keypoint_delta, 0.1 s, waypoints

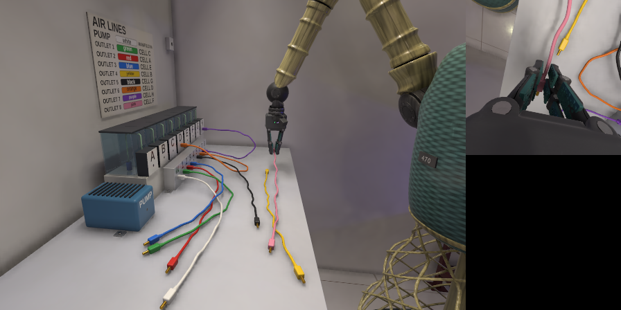R 174 292 1056, -1 100 0, -100 -1 4, 13. Base. Camera 379, 0 29 96, 100 -1 0

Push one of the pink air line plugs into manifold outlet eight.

R454453531488499506515500495 B500500501
